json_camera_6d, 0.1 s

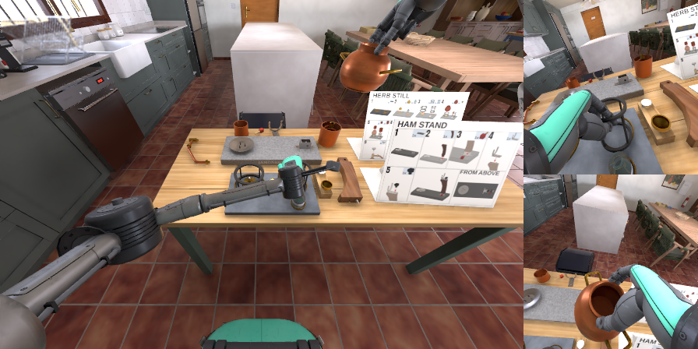R 311 -351 475, -40 56 72, 26 -68 68, 68, tips 14 4 124, 23 87 126, 6 87 125, -10 43 56, -22 42 51. L 137 6 610, 37 43 83, 15 85 -51, 0, tips 6 -48 121, 18 -48 124, 6 -45 63, -10 -43 56, -22 -41 51. Base. Head 0 38. Camera 1291, 0 -70 -71
{"right": {"position": [0.311, -0.351, 0.475], "rotation": [-0.876, -0.465, -0.126, 0.265, -0.683, 0.681], "gripper": 0.068, "thumb": [0.014, 0.004, 0.124], "index": [0.023, 0.087, 0.126], "middle": [0.006, 0.087, 0.125], "ring": [-0.010, 0.043, 0.056], "little": [-0.022, 0.042, 0.051]}, "left": {"position": [0.137, 0.006, 0.610], "rotation": [0.917, -0.312, -0.249, 0.152, 0.850, -0.505], "gripper": 0.000, "thumb": [0.006, -0.048, 0.121], "index": [0.018, -0.048, 0.124], "middle": [0.006, -0.045, 0.063], "ring": [-0.010, -0.043, 0.056], "little": [-0.022, -0.041, 0.051]}, "base": [0.000, 0.000, 0.000], "head": [-0.001, 0.663]}

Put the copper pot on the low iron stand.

{"right": {"position": [0.311, -0.351, 0.473], "rotation": [-0.876, -0.466, -0.127, 0.265, -0.683, 0.681], "gripper": 0.054, "thumb": [0.017, 0.039, 0.121], "index": [0.022, 0.068, 0.124], "middle": [0.006, 0.070, 0.122], "ring": [-0.010, 0.043, 0.056], "little": [-0.022, 0.042, 0.051]}, "left": {"position": [0.137, 0.006, 0.609], "rotation": [0.917, -0.312, -0.249, 0.152, 0.850, -0.505], "gripper": 0.000, "thumb": [0.009, -0.041, 0.122], "index": [0.017, -0.055, 0.124], "middle": [0.006, -0.045, 0.065], "ring": [-0.010, -0.042, 0.057], "little": [-0.021, -0.041, 0.052]}, "base": [0.000, 0.000, 0.001], "head": [-0.002, 0.663]}
